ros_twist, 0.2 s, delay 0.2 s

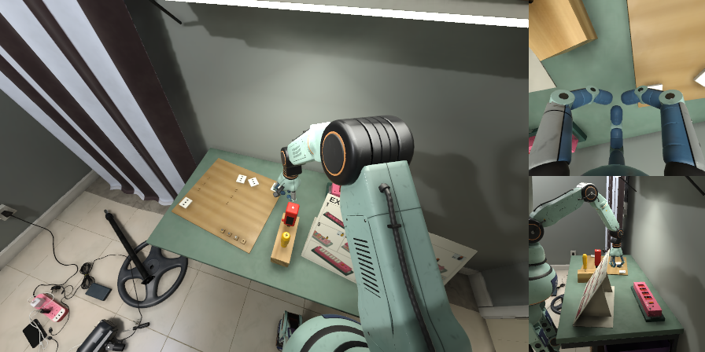R 494 262 86, 1 0 -100, 78 62 1, 15, tips 0 -16 133, 13 8 133, -14 7 132. Base. Camera 40 231 803, 58 17 -79, 29 -96 0

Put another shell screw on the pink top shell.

twist: {linear: {x: -0.208, y: 0.175, z: -0.009}, angular: {x: -0.03, y: -0.01, z: 0.45}}
gripper: {position: 0.015}
thumb: {thumb_x: 0.000, thumb_y: 0.000, thumb_z: 0.000}
index: {index_x: 0.000, index_y: 0.000, index_z: 0.000}
middle: {middle_x: 0.000, middle_y: 0.000, middle_z: 0.000}
cmd_vel: {linear: {x: 0.000, y: 0.000}, angular: {z: 0.00}}
